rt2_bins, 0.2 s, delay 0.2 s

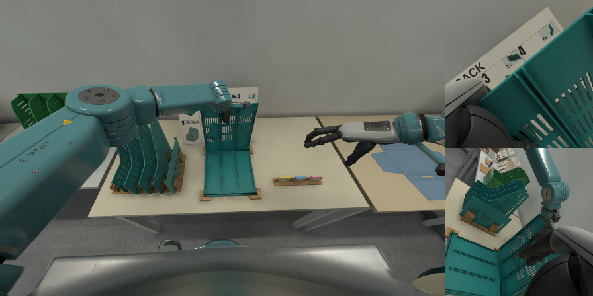R 347 -309 340, 10 15 -98, 48 86 18, 96, tips 15 -12 123, 21 106 124, 4 106 125. L 614 -41 228, -1 -12 -99, -100 -3 1, 0, tips 16 -36 124, 20 -48 125, 4 -48 124. Base. Camera 118 -3 681, 60 -2 -80, -4 -100 0

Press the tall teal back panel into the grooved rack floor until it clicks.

0 128 128 128 128 128 128 0 128 128 128 128 128 128 128 128 128 128 128 133 128 128 128 255 128 128 128 128 127 129 128 128 128 128 128 128
